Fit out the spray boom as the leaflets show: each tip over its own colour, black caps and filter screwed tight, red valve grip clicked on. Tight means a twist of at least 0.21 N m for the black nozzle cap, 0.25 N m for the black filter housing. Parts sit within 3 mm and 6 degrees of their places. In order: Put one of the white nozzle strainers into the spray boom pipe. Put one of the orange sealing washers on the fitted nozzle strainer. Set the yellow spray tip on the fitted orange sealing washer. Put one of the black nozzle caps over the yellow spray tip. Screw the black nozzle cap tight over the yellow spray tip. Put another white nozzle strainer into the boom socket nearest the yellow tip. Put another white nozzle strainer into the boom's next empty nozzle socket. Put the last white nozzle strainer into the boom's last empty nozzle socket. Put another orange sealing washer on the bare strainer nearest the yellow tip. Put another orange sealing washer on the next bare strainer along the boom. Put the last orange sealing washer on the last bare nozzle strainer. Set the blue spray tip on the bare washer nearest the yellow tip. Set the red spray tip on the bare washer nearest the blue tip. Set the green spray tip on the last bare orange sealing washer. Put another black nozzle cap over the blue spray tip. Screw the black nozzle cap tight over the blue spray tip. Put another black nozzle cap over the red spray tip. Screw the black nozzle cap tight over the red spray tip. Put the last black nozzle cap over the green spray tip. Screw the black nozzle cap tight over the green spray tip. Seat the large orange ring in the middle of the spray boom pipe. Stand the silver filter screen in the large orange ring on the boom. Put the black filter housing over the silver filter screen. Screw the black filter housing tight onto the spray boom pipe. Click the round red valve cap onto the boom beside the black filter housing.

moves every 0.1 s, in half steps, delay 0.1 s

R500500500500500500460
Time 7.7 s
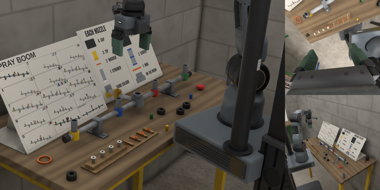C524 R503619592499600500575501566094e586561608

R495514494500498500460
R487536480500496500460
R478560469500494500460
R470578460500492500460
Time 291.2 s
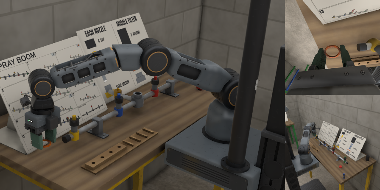C524 R441685567500600500559500581043e520623592

R532426544
R544440560
R555452574
R561458580
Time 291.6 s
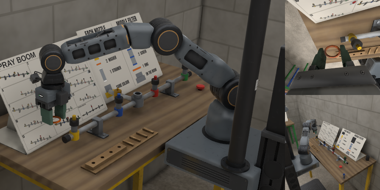C524 R449670577500600500559500581043e527608598

R561462580
R562464581
R562470581
R565474584
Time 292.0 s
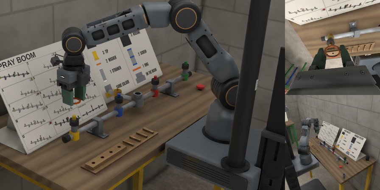C524 R462662595500600500559500581043e541593607

R563482586
R563490586
R566498589499500498500
R566506586
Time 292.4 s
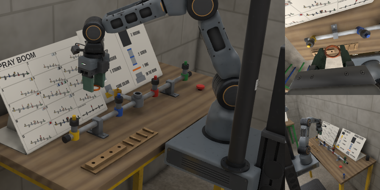C524 R476659613500600500559500581043e555584614

R565516584
R563524586
R562530584
R563534583
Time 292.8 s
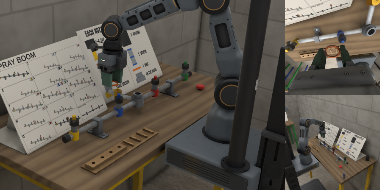C524 R490663632500600499559501581043e565580618

R562538581
R559540581
R559540581
R558540577
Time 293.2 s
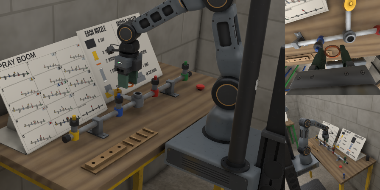C524 R503671649500600499559501581043e570579621

R544542557
R527542535
R510528515
hold
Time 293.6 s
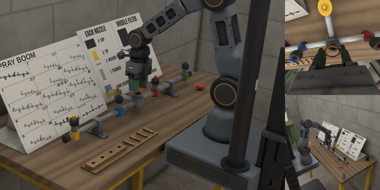C524 R511679660500600500559500581043e570580625

hold
hold
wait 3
R500508500
R500516500
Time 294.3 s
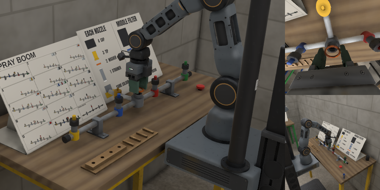C524 R511680660500600500559500581043e570580625

R500520500
R500516500
R500514500
R500514500
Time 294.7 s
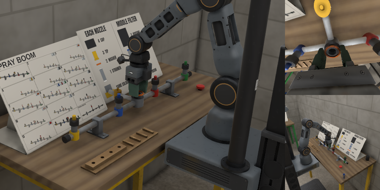C524 R511684660500600500559500581043e568581627

R500514500
R500512500
R500508500
hold
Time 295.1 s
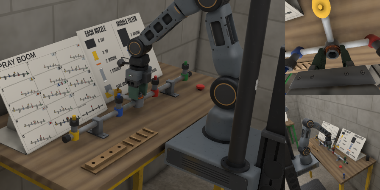C524 R511686660500600500559500581043e566581628

hold
R500502500500500500510
R500502500500500500508
hold
hold
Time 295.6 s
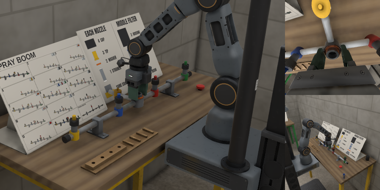C524 R511686660500600500559500581051e566581628

hold
hold
hold
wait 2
R500474500
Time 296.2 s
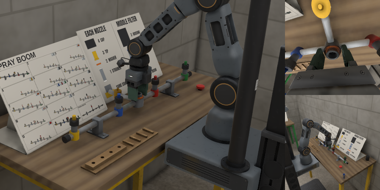C524 R511687660500600500559500581051e566581628

R501446502
R508428506
R519426516
R541444533
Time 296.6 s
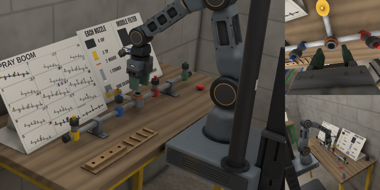C524 R512675661500600500559500581051e571579624

R563468549
R578492560
R580506563
R584512565500500500500
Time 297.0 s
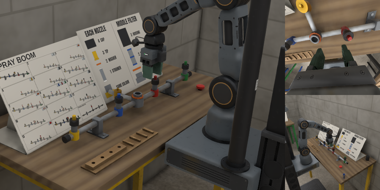C524 R526669672500600500559500581051e580578622

R584512565
R582512564
R582514564
R584514565
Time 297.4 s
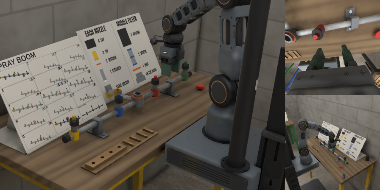C524 R544671686499600500559500581051e582578623

R584512565
R583512566499500498500
R583514566
R583514566
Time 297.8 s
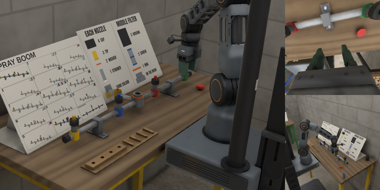C524 R562674699500600499559501581051e583579630

R584512565
R583512566
R583514566
R584514567
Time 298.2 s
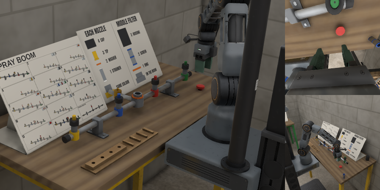C524 R580676713500600499559501581051e585581641

R586514566
R583514566
R582514564
R583514566
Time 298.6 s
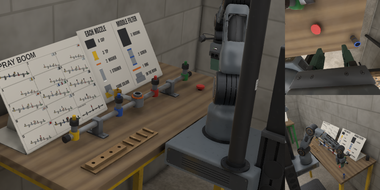C524 R598678727500600499559501581051e591587653

R580518563
R558532545
R532540525
R512528511
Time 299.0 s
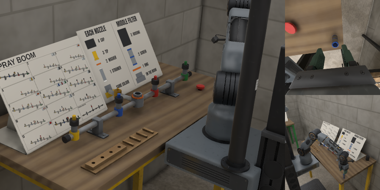C524 R612683738500600499559501581051e597595664

hold
R500502500
R500502500
hold
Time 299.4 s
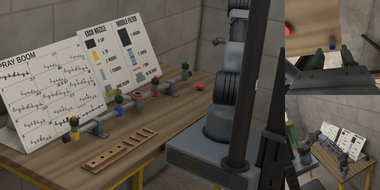C524 R613686739500600500559500581051e598597666

hold
hold
R498512504501500502489
R497526505
R498534504
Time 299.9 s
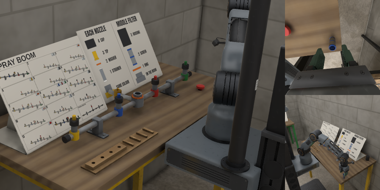C524 R613687740500600500559500581051e598597666

R498534501
R497534500
R500530500
R500518500
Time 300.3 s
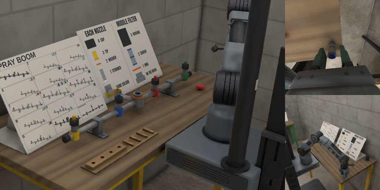C524 R613694740500600500559500581040e599600669

hold
hold
R500498500500500500476
hold
R500500500
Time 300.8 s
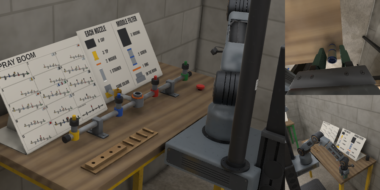C524 R613696740500600500559500581040e599601670

hold
hold
hold
hold
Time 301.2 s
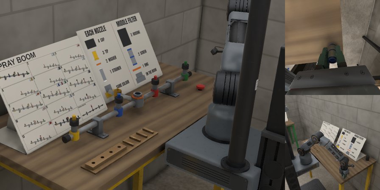C524 R613697740500600500559500581021e599601670

hold
R500500500500500500493
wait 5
R496474495500500500504
R488452486
R465456462
R441472437
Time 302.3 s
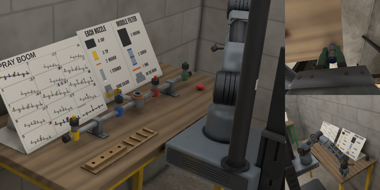C524 R612691739500600500559500581021e598598667

R432480424
R429482421
R431484422
R427486421
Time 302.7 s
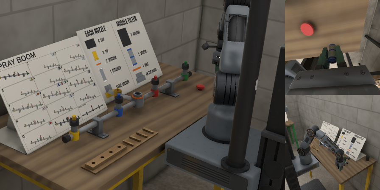C524 R598686724500600501559499581021e592588655

R428486422
R428486422
R428484425
R423484426
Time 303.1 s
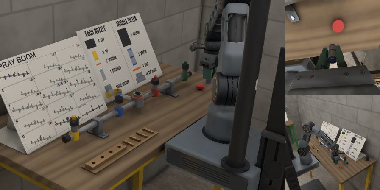C524 R583683707500600501559499581021e586581640

R419484430
R417484431
R416484435
R414484440
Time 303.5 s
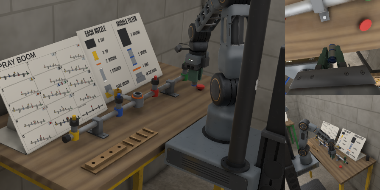C524 R565680692500600501559500581021e584578627

R412484441
R409484443500500500500
R408484448
R404484450
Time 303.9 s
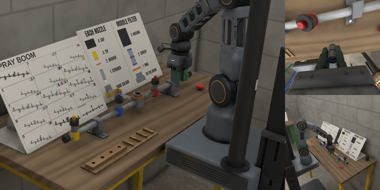C524 R547676679500600501559499581021e584577621

R406484452
R406484455
R404484453
R408486455
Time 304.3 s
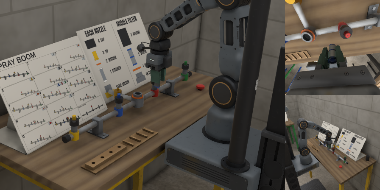C524 R527673668500600501559499581021e580578621

R430502465
R453518479
R477516491
hold
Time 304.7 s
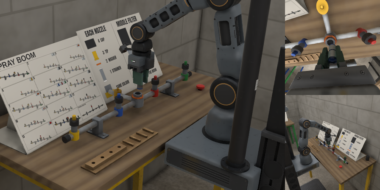C524 R512673660500600500559500581021e573579623

hold
hold
hold
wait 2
R500510500
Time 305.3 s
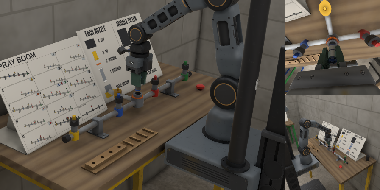C524 R511674660500600500559500581021e573579624

R503518500
R503518500
R500514500
R500508500
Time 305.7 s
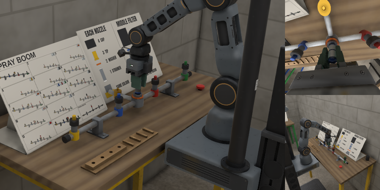C524 R511677660500600500559500581021e571579624

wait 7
R498504501
hold
hold
hold
R499504498
hold
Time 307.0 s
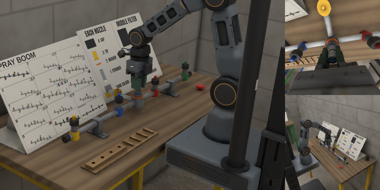C524 R511677660500600500559500581021e571579625

hold
hold
hold
hold
